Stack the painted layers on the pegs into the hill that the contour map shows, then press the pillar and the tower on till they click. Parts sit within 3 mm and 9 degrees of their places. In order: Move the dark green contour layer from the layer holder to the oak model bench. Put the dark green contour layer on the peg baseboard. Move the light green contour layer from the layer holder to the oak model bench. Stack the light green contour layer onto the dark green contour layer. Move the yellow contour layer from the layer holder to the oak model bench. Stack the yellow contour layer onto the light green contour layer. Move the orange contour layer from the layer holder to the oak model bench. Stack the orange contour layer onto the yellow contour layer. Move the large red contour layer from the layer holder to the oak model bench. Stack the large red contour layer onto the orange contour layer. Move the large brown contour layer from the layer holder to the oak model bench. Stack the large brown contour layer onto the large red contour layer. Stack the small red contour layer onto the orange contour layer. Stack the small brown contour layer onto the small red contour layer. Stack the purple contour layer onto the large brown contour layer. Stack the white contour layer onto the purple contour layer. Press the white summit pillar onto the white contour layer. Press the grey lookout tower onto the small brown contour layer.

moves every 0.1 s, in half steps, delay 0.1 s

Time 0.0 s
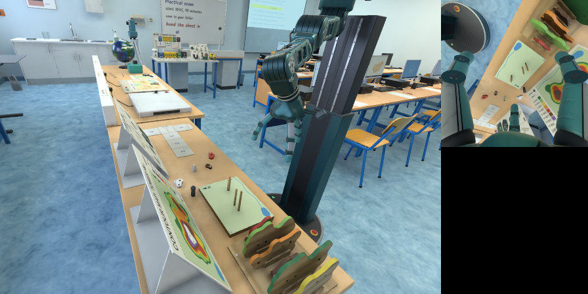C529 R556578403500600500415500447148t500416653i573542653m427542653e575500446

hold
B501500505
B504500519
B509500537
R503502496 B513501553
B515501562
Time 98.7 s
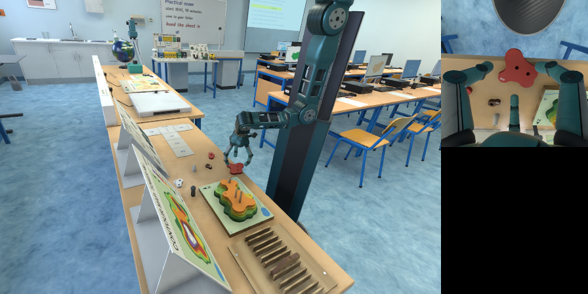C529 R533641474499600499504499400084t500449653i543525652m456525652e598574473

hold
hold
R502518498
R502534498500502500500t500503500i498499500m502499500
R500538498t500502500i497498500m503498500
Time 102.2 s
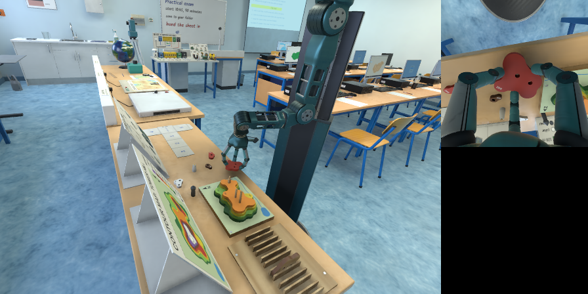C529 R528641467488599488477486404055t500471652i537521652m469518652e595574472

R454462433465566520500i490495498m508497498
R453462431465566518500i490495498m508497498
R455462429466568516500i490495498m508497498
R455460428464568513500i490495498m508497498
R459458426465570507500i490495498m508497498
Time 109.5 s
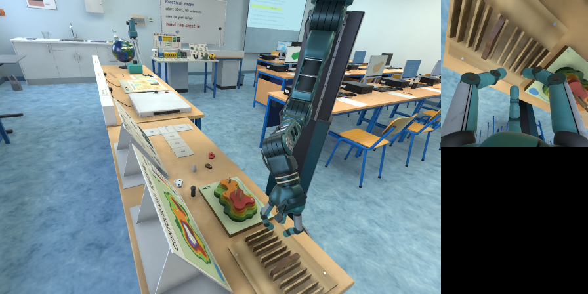C529 R558627362502600502449499586035t500474652i523513652m478512652e577563435

R527514465498502502500
R524512469498502502500
R520512474498502502500
R517510478498502502500
R514508484498502502500
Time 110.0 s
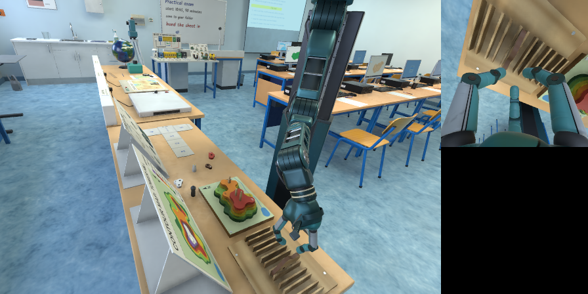C529 R565630353501600501451499587035t500474653i522513652m478513653e579560429

R507504491
hold
R500500500
hold
R500504500t500504500i498499500m503498500
R500518500t500506500i496498500m505497500
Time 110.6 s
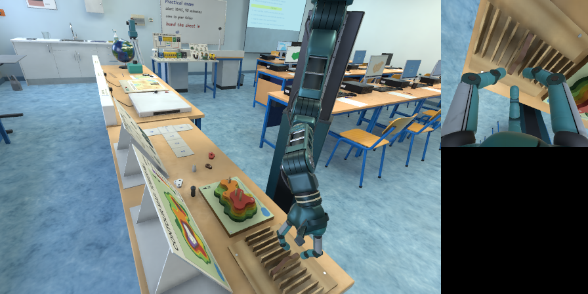C529 R567632351500600500452500588035t500474653i522513652m478513653e580560427

R500530500500500498500t500506500i496498500
R500532498t500504500i496497500m504498500
R498528498t500506497i494496497m506496497
R500516500t500501500i498499500m501499500
hold
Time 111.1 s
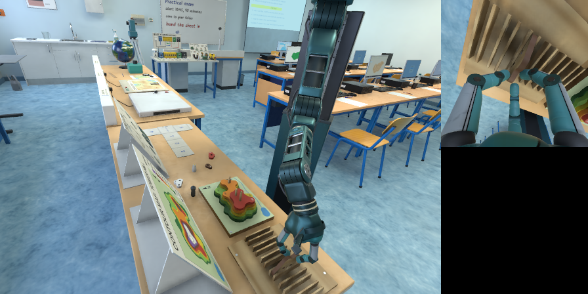C529 R567639351501600501452500588019t500482652i516509651m485509652e579557424

hold
Rt500502500i499499500m501499500
Rt500506500i496498500m504498500
hold
Rt500500499i496498500m504498500
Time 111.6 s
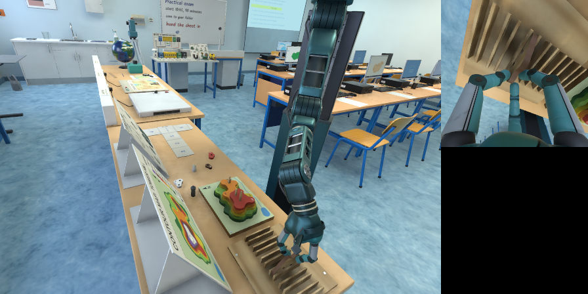C529 R567639351501600500452500588017t500483653i515508652m486508652e579557424

Rt500499499i496498500m504497500
Ri495497500m501500500
Ri495497500
Ri495497500
Ri494497499
